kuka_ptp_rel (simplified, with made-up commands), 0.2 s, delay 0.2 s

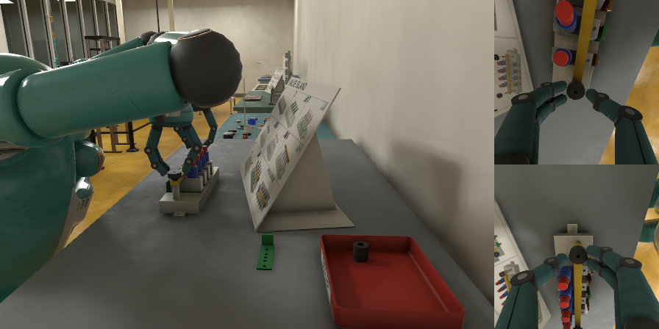R joints 118 54 -64 130 106 -94 -62, 339 -62 99, 1 0 -100, -97 26 -1, 28, tips 0 -23 145, 12 23 147, -12 22 147. L joints 129 76 -86 125 109 -83 64, 407 162 100, 0 -1 -100, -98 20 0, 27, tips 0 22 146, 12 -22 147, -12 -22 147. Torso joints 389. Base. Camera 321 -855 317, 21 94 -27, 98 -22 -2

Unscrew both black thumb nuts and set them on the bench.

R: PTP_REL {A1 2.51, A2 0.77, A3 -2.89, A4 -0.01, A5 1.12, A6 2.25, A7 24.73}
R: GRIP(28.9)
L: PTP_REL {A1 -2.21, A2 0.04, A3 2.64, A4 -0.33, A5 -0.17, A6 -1.28, A7 -24.96}
L: GRIP(28.2)
